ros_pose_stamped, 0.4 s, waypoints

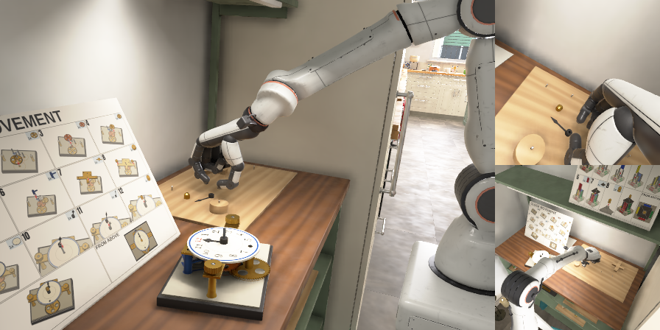R 668 82 37, 7 0 -100, 99 -11 7, 11, tips 24 44 155, 25 90 157, 9 62 106, -14 57 94, -30 55 85. Camera 185 930 390, 40 -87 -29, -90 -44 7
pose: {position: {x: 0.6678, y: 0.0822, z: 0.0370}, orientation: {x: 0.744, y: 0.667, z: 0.025, w: 0.024}}
gripper: {position: 0.0106}
thumb: {thumb_x: 0.0242, thumb_y: 0.0439, thumb_z: 0.1547}
index: {index_x: 0.0247, index_y: 0.0899, index_z: 0.1571}
middle: {middle_x: 0.0091, middle_y: 0.0617, middle_z: 0.1055}
ring: {ring_x: -0.0140, ring_y: 0.0570, ring_z: 0.0938}
little: {little_x: -0.0302, little_y: 0.0552, little_z: 0.0845}

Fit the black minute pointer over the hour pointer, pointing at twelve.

pose: {position: {x: 0.6716, y: 0.0834, z: 0.0041}, orientation: {x: 0.742, y: 0.670, z: 0.024, w: 0.025}}
thumb: {thumb_x: 0.0239, thumb_y: 0.0443, thumb_z: 0.1546}
index: {index_x: 0.0253, index_y: 0.0891, index_z: 0.1569}
middle: {middle_x: 0.0090, middle_y: 0.0617, middle_z: 0.1057}
ring: {ring_x: -0.0141, ring_y: 0.0571, ring_z: 0.0938}
little: {little_x: -0.0299, little_y: 0.0552, little_z: 0.0846}
